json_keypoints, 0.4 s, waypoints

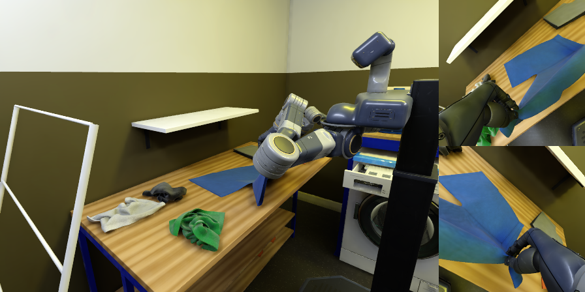R 403 -149 953, -10 0 -100, 100 0 -10, 0, tips 16 39 125, 21 53 127, 7 54 126, -13 47 122, -28 49 110. L 330 207 1044, -8 0 -100, -100 5 8, 0, tips 14 -41 125, 22 -54 127, 3 -53 125, -13 -47 121, -28 -49 109. Base. Camera -110 1013 1354, 64 -72 -28, -75 -66 -3
{"right": {"points": [414.1, -149.0, 1072.9, 392.7, -149.4, 954.4, 412.6, -149.3, 952.5], "thumb": [16.0, 39.0, 125.3], "index": [21.3, 53.3, 126.5], "middle": [6.5, 54.2, 125.8], "ring": [-12.6, 47.2, 121.7], "little": [-28.1, 49.2, 109.7]}, "left": {"points": [340.3, 206.7, 1163.2, 320.2, 207.5, 1044.4, 340.1, 206.5, 1042.8], "thumb": [14.4, -41.1, 124.7], "index": [22.0, -53.7, 126.6], "middle": [3.0, -52.9, 124.8], "ring": [-12.6, -47.1, 121.4], "little": [-28.0, -49.1, 108.7]}, "base": [0.0, 0.0, 0.000]}

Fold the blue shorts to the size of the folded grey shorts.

{"right": {"points": [411.9, -149.0, 1073.9, 390.4, -149.5, 955.4, 410.3, -149.4, 953.5], "thumb": [21.6, 85.6, 96.0], "index": [18.4, 25.1, 112.2], "middle": [4.7, 40.1, 117.9], "ring": [-12.5, 47.2, 121.6], "little": [-28.0, 49.1, 109.7]}, "left": {"points": [337.7, 206.7, 1164.2, 317.7, 207.6, 1045.4, 337.6, 206.6, 1043.8], "thumb": [21.8, -86.0, 95.9], "index": [18.2, -25.3, 112.2], "middle": [5.3, -41.4, 118.4], "ring": [-12.4, -47.1, 121.9], "little": [-27.9, -49.6, 109.2]}, "base": [12.7, 0.0, 0.001]}
